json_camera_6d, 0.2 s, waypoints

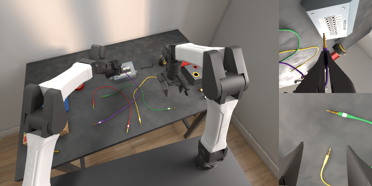R 179 1 752, 5 55 83, -96 27 -12, 75. L -128 -115 807, 56 -5 83, -19 -98 7, 6. Camera 696, 0 -58 -82
{"right": {"position": [0.179, 0.001, 0.752], "rotation": [0.288, 0.789, -0.543, -0.956, 0.268, -0.119], "gripper": 0.075}, "left": {"position": [-0.128, -0.115, 0.807], "rotation": [-0.806, 0.195, 0.559, -0.188, -0.980, 0.070], "gripper": 0.006}}

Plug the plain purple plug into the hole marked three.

{"right": {"position": [0.179, 0.001, 0.752], "rotation": [0.288, 0.789, -0.543, -0.956, 0.268, -0.119], "gripper": 0.075}, "left": {"position": [-0.127, -0.132, 0.822], "rotation": [-0.705, 0.262, 0.659, -0.298, -0.953, 0.059], "gripper": 0.000}}
